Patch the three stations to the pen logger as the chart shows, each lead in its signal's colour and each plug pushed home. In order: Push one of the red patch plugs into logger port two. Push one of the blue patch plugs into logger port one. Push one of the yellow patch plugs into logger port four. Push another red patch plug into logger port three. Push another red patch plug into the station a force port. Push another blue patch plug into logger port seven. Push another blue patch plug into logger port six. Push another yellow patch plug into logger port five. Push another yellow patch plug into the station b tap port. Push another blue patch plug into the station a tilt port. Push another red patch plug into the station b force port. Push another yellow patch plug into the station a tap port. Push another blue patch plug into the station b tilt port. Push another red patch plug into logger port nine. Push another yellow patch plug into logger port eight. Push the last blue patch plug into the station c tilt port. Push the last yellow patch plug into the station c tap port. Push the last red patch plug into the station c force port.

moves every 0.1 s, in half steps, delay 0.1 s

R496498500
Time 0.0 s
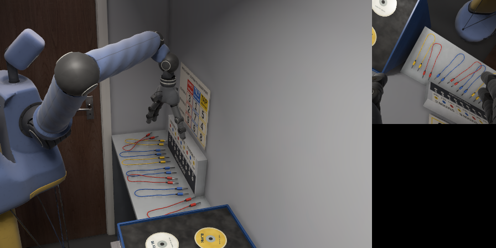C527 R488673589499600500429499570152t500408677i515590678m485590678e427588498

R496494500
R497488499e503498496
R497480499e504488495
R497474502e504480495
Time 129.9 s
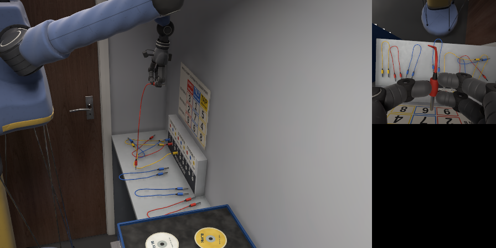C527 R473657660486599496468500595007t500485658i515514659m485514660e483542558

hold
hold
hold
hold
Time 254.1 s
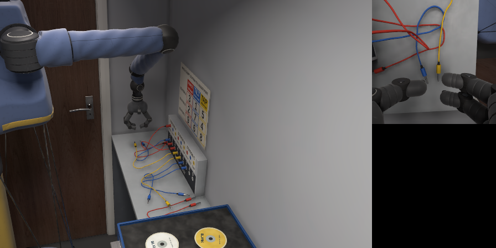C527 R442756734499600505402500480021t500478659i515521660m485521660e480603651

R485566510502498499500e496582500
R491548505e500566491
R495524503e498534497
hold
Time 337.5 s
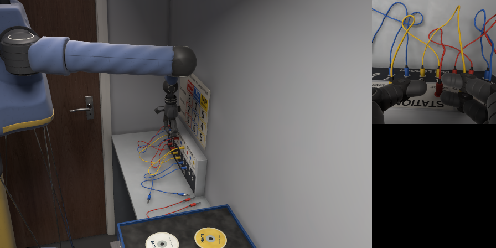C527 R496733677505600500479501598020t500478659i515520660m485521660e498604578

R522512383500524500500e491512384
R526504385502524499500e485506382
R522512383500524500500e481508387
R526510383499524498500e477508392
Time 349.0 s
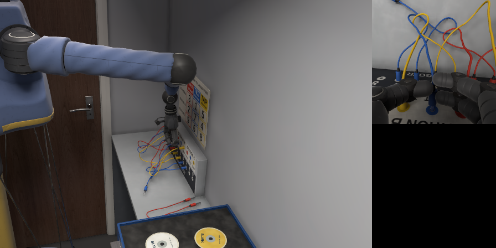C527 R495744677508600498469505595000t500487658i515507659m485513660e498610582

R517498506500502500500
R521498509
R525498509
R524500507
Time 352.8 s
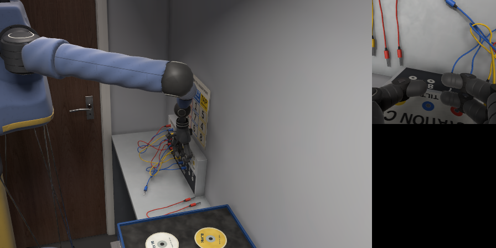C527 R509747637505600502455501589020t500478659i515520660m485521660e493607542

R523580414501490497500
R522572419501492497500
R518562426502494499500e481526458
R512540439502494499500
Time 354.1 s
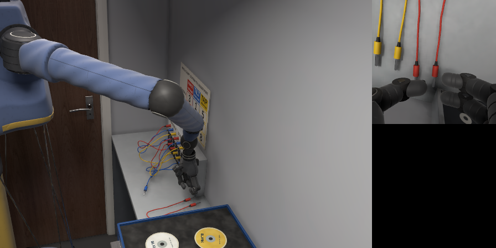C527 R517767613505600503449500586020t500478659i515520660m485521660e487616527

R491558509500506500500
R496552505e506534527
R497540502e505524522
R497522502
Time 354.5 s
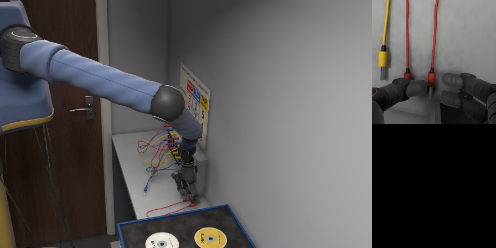C527 R516780615505600503452500588020t500478659i515520660m485521660e488623533

R497506499
R497500499
R497500502500494500500
R494502506500488500500
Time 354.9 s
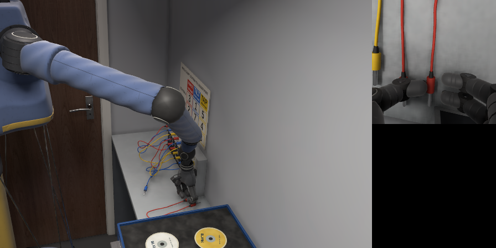C527 R515782615506600502450501587020t500478659i515520660m485521660e488624533

R495502507500484500500
R495502507500484500500
R493504508501484502500
R491506509501484502500
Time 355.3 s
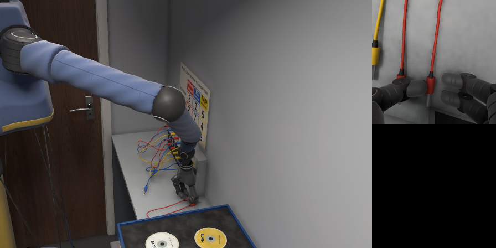C527 R515783617505600503440501580020t500478658i515520660m485521660e489624535

R489506509500486500500
R488504507500486500500
Ri500502501
R495500503
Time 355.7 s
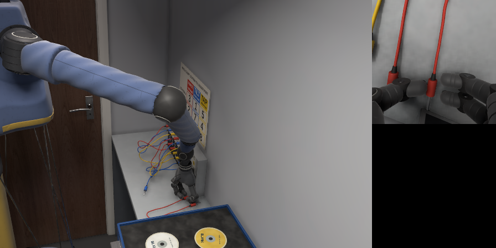C527 R513784618505600503433501574019t500478658i515518659m485521660e489624536

Ri500503502
Rt500504500i500497502m500495500
hold
R497498502t500504500i500497501m500495500
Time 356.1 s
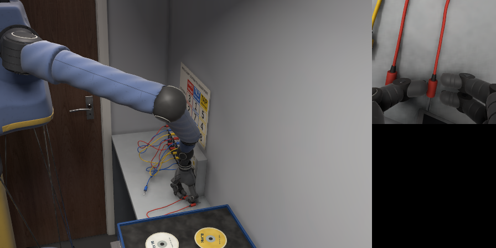C527 R513784618504600503433500574013t500482658i515516659m485517660e489624536

R497492499t500504500i500496501m500495500
R499490498i500496501m500495500
Rt500499500i500495500m500495500
Rt500500499i500500499m500500499
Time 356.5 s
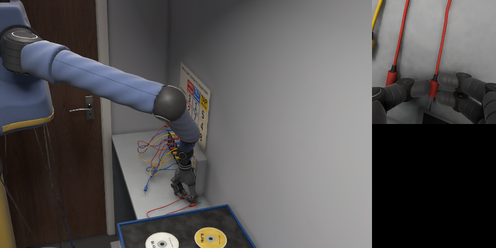C527 R513783618505600503433501574008t500482659i515513660m485512660e489624535

Rt500503497i500498498m500499498
Rt500508496i500497497m500497497
Rt500509496i500494497m500495497
R497492502t500507497
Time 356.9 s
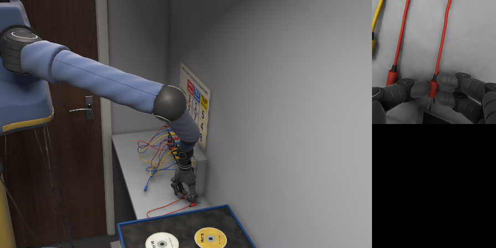C527 R513783618505600503433501574006t500485657i515513659m485513659e489624535

R494470506t500507497m500494498e503484501
R490444510499504503500i500493497
R477432524499522503500
R465434540500538500500t500507496m500493497
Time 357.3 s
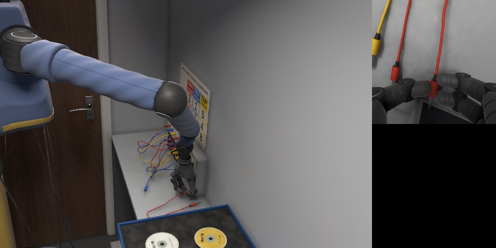C527 R510771622504600503442500582006t500485658i515513660m485512660e489619534

R461452542499538498500
R470472537499530498500e507500521
R486490524500518500500e506502519
R501496511
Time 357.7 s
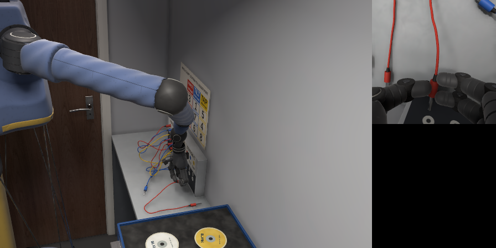C527 R505766628506600502459501591005t500485658i515513660m485512660e490618537

R505498502
hold
R498496501
hold
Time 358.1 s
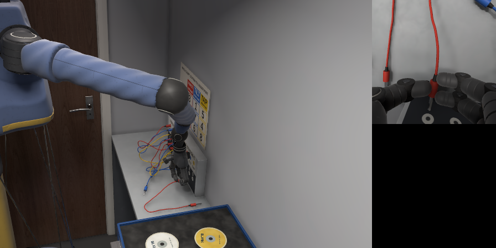C527 R506766628505600502459500591005t500485658i515513660m485512660e491618537

hold
hold
hold
R509496504
R520496507499500503500
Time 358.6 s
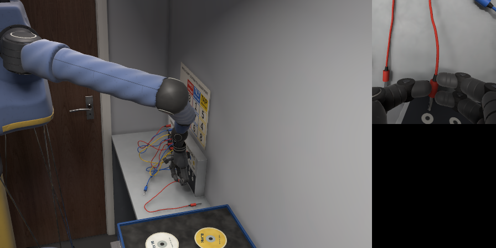C527 R507766628505600502458500591005t500485658i515513660m485512660e491618538

R520496507
R516496507
R513496507
R513496507
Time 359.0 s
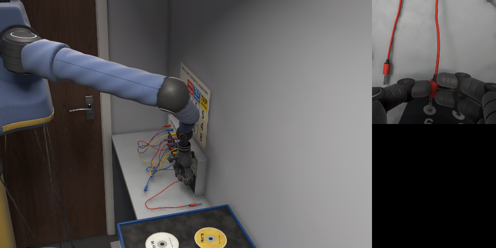C527 R512766630504600502458500591005t500485658i515513660m485512660e491618540

R515496506
R515498506
hold
hold
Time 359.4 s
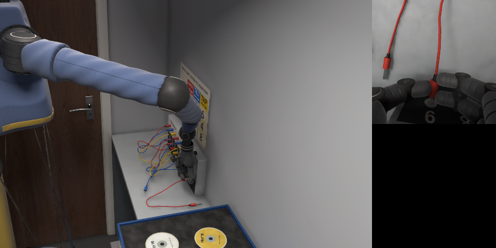C527 R515766631504600502458500591005t500485658i515513660m485512660e492618542

hold
Ri500494497m500494497
Rt500502499i500499499m500499499
Rt500496500i500505500m500505500
Rt500494501i500506500m500507501
Rt500494501i500506500m500507501
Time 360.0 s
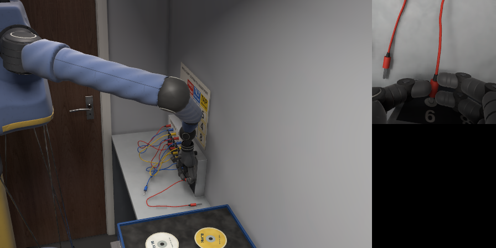C527 R515766631504600502458500591012t500482658i515516660m485516660e492618542

R498496501m500504500
Rt500499500
hold
R490498499500504500500
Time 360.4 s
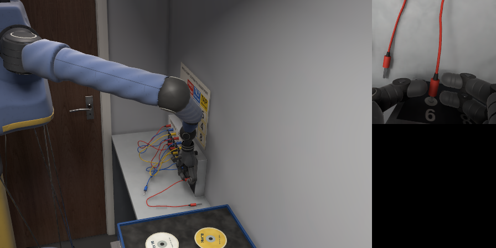C527 R515766631504600502459500591019t500479659i515520660m485520660e492618542

R479498495501510497500
R473500492503512496500i500499500e495504487
R473500492503512496500
R479498495501510497500
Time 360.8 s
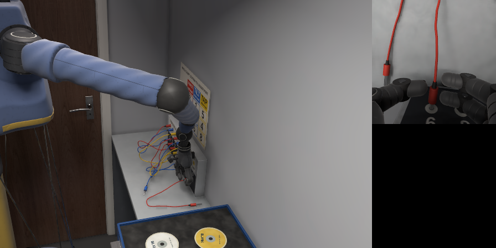C527 R510767629506600503467500594019t500479659i515519660m485520660e491618539

R488498500
hold
hold
Rt500505500i500495500m500495500
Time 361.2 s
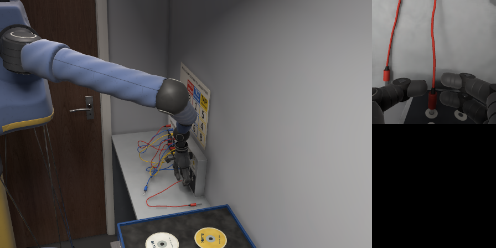C527 R510767629507600502468500595018t500479659i515519660m485520660e491619538

hold
Ri500495500
Rt500504500i500495500m500495500
Ri500495500m500495500
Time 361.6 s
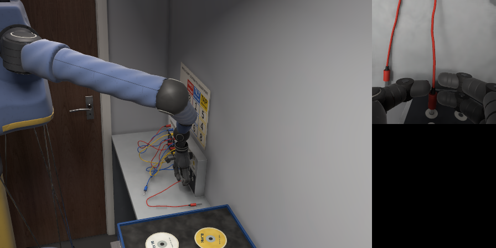C527 R509767629507600502468500595006t500485659i515513660m485514660e491619538

Rt500504500i500495500m500500501
Rt500504500i500495500m500501500
Rt500499500i500495500
Ri500495500
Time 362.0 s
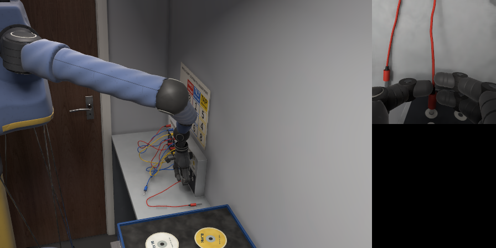C527 R509767629507600502468500595002t500487659i515508661m485515661e491619538

Rt500500499i500498499
Rt500504499m500498499
Rt500505498i500499498m500497499
R500496500
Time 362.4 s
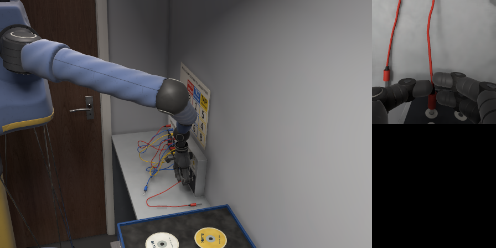C527 R510767629507600502468500595001t500487659i515507660m485514660e491619538

R505496502
R510496506
R513496507
R516496507
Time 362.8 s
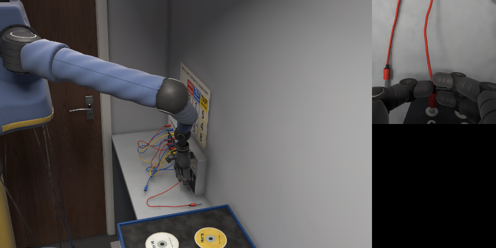C527 R511767630506600502468500595000t500488658i515507660m485515660e491619539

R518496508
R521496509
R521496509
R518496508
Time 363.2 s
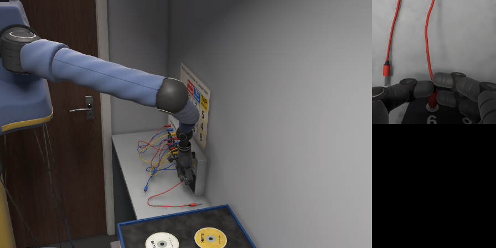C527 R513767630506600502468500595000t500488658i515507659m485515660e491619540

hold
R507496505
R501496502
R498496501
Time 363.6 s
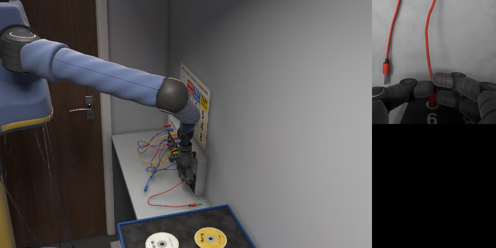C527 R514767631507600502468500595000t500488658i515507659m485515660e491619540

R493496499
R491496500t500501500i500500499m500498499
Rt500497500i500505500m500501499
Rt500492501i500511501m500505500
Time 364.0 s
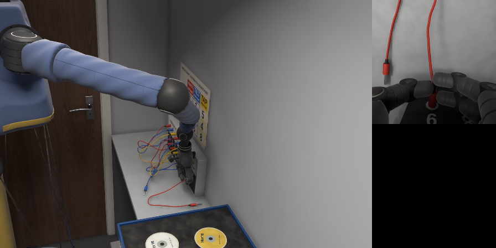C527 R513767631507600502468500595003t500486658i515509659m485515660e491619540

R496498500t500490501i500512501m500506500
Rt500493500
Ri500505500
hold
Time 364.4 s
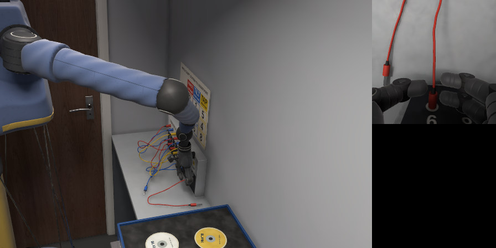C527 R513767630507600502468500595020t500478658i515521660m485520660e491619539

hold
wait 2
R492478498
R487462493
R494458481499500503500e496478480
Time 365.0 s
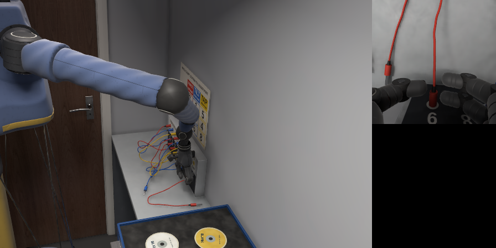C527 R512763630507600503468500595020t500478658i515521660m485520660e491617537

R506466460e492474470
R516482434497498504500
R519500414497496504500
R520518404500494500500
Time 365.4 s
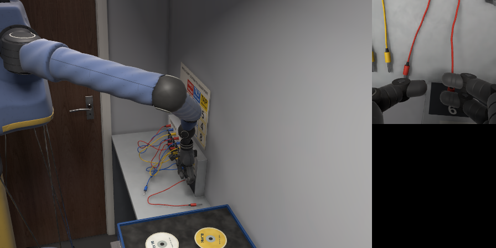C527 R515759616504600501467500594020t500478658i515521660m485521660e487613527

R514530401501492497500e468506433
R511528409501494497500
R511520425501496497500
R507514442
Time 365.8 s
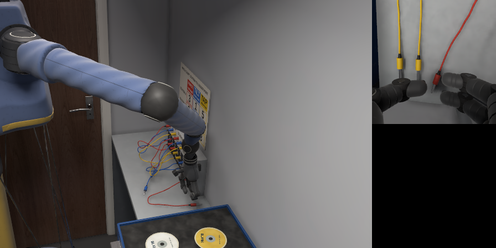C527 R519766597506600502462500593020t500478658i515521660m485521660e481614513

R502504458500498500500
R500498479
hold
R498496501
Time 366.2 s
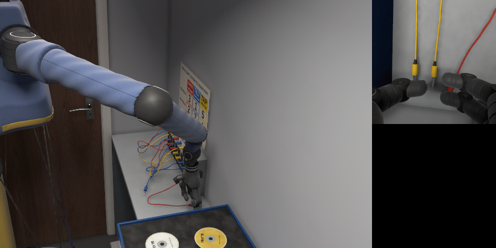C527 R520767591505600503461500592020t500478658i515521660m485521660e478614509

hold
R498500501
R496522505499504498500
R493546508499506498500e515526531
R492556507
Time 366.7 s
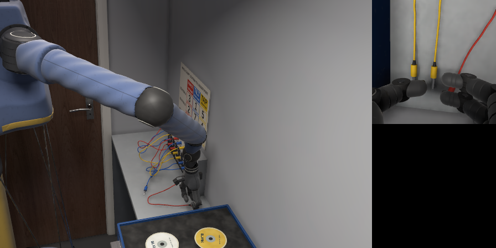C527 R519772591506600502464500593020t500478658i515521660m485521660e480617512

R496552505500502500500
R497538502
R497522502
R497508499
